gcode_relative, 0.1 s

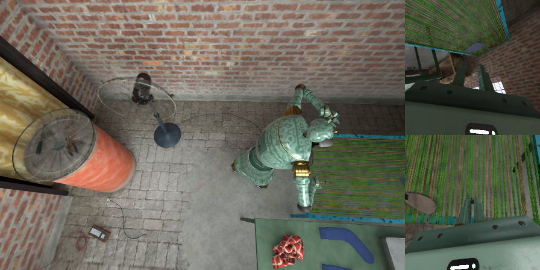R 498 -225 589, 64 15 -76, 23 -97 1, 9. L 532 221 938, 77 -26 -58, 59 65 48, 26. Base. Camera -509 -578 2359, -7 40 -91, 100 9 -4

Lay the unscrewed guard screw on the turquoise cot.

T1 G91 G1 X4.7 Y-9.2 Z-12.6 A-0.1 B0.9 C-1.2 S0.0
